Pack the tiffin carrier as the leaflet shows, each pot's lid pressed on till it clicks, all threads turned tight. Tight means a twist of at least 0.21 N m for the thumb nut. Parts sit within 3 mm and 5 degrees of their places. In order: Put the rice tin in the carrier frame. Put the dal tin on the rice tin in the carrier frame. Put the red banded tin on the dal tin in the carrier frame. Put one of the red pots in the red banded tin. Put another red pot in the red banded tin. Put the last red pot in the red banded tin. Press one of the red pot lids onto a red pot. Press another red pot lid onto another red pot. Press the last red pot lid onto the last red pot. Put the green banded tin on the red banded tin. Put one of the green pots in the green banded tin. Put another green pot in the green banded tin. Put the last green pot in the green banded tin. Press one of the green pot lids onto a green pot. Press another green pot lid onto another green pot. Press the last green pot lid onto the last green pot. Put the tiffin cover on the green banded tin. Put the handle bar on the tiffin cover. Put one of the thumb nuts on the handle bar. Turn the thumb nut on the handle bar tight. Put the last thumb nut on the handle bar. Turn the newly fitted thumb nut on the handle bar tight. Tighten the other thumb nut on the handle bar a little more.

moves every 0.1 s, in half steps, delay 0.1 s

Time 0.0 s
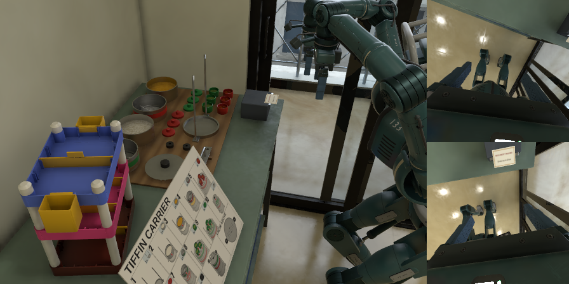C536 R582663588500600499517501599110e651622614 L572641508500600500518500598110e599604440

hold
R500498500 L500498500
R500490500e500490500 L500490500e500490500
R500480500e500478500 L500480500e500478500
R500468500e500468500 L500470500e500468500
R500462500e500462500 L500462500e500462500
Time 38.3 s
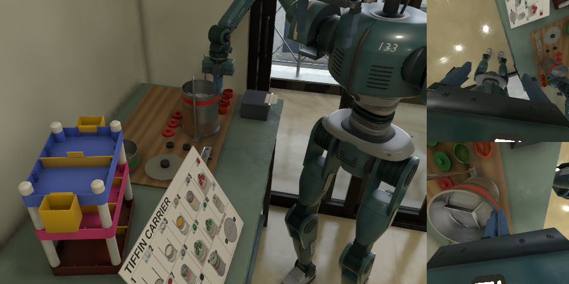C536 R499681572498600492598500479003e545587622 L554582458500600500435500576110e624544436

hold
R500498500499500503500
hold
hold
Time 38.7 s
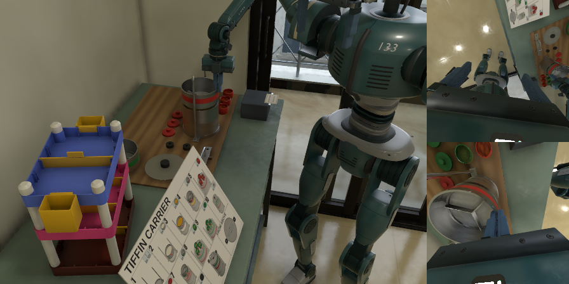C536 R499679571498600492598500479003e546587622 L554582458500600500435500576110e624544436

R497496499503500494500
R496494500505500488500
R498498501504500491500
R500502500
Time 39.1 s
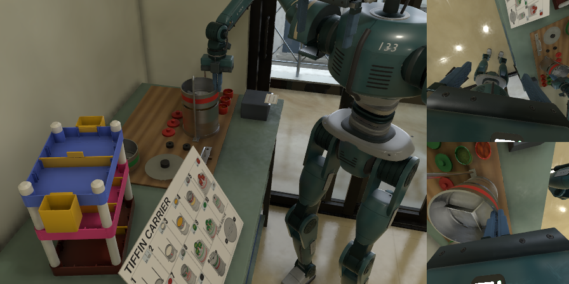C536 R499678572502600494598496479003e544588622 L554582458500600500435500576110e624544436

R500506500
R498508501
hold
R499502503500500500500
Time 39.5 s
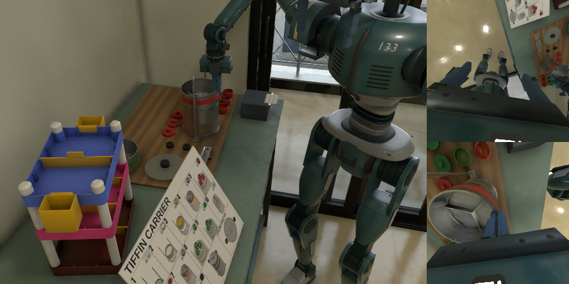C536 R499679572504600495598495479003e543588622 L554582458500600500435500576110e624544436

R500500500
hold
R500500496
hold
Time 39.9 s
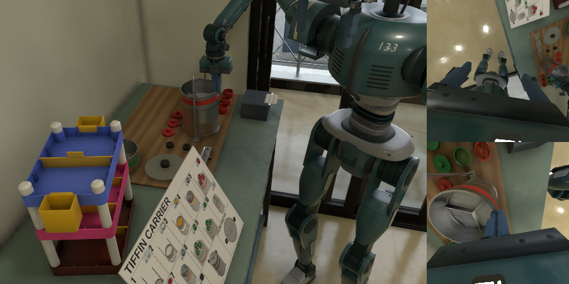C536 R498680572504600495598495479003e543588622 L554582458500600500435500576110e624544436

R499498498
R498498501
R496498500
R497500499
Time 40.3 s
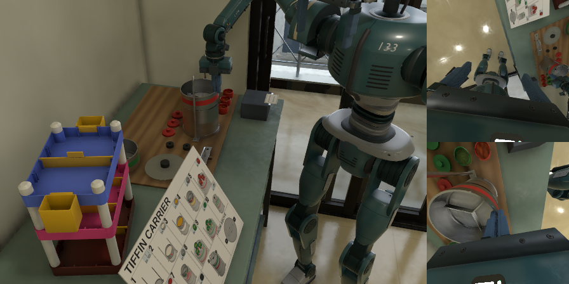C536 R498680571504600495598495479003e542589622 L554582458500600500435500576110e624544436

R497502499500500504500
R500506500499500507500
R500508500497500508500
R501508502497498508500
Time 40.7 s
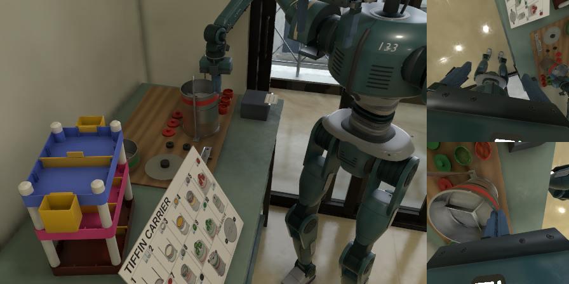C536 R498680571502600495598497479003e543588622 L554582458500600500435500576110e624544436

R503506501
R504504500499500503500
hold
R503500501
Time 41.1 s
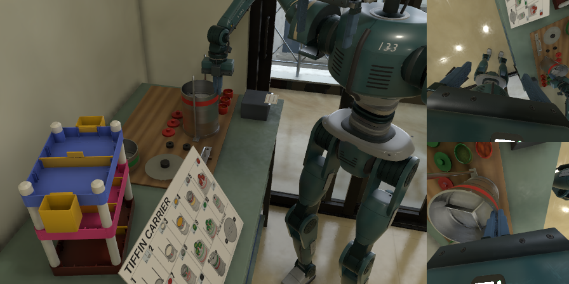C536 R499681572498600493598500479003e544587622 L554582458500600500435500576110e624544436

hold
hold
R503500501500500500540
R503500501500500500540
R500500500500500500540
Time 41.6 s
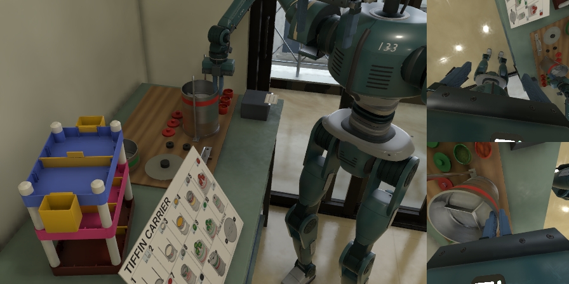C536 R499682572498600493598500479012e545587622 L554582458500600500435500576110e624544436

R500500500500500500539
hold
R500500500
hold
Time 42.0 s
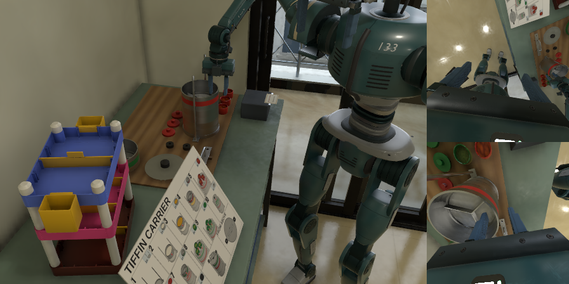C536 R499682572498600493598500479048e545587622 L554582458500600500435500576110e624544436

hold
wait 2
R500488500
R500466500
R506454511
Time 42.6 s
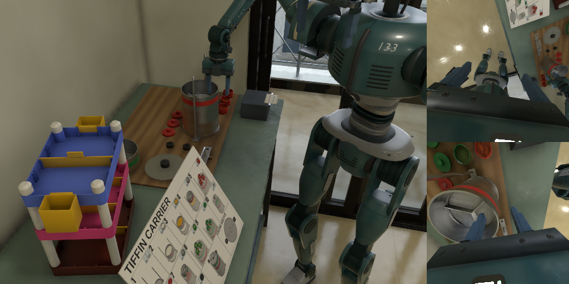C536 R499681572499600493598500479056e545587622 L554582458500600500435500576110e624544436

R514456531
R526468563502510499500
R536484594504526498500e586470505
R540496615504540498500
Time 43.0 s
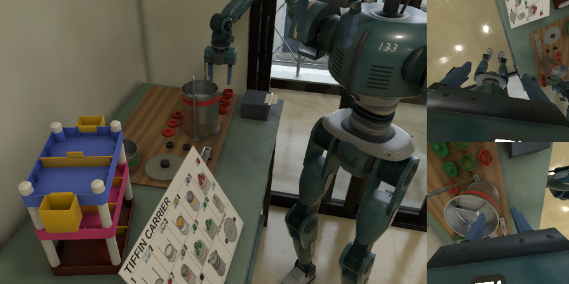C536 R502672578498600494597500477056e555582623 L554582458500600500435500576110e624544436

R540504624504548498500
R535518617504552498500
R524538607505550497500
R512564588505548497500
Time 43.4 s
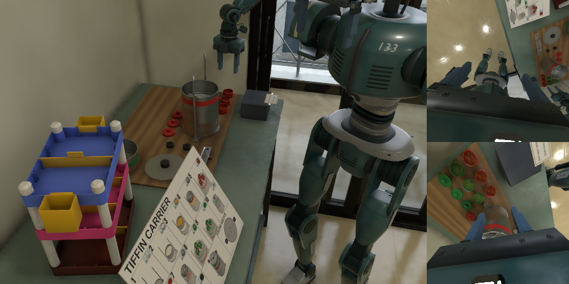C536 R509673602498600496585500447056e571577622 L555582458500600500435500576110e624544436

R499590571505546497500e456534514
R488608551505536497500e437550517
R482614534504518498500
R481602519
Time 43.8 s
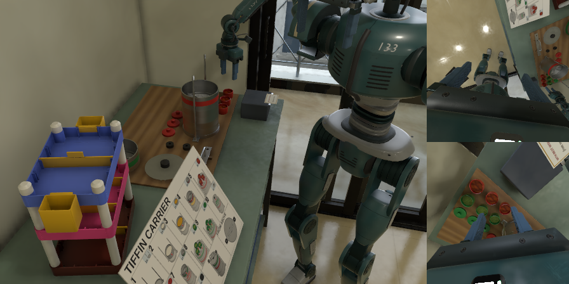C536 R510691618500600499563500423056e564583625 L554582458500600500435500576110e624545436

R484578508
R488548502
hold
hold
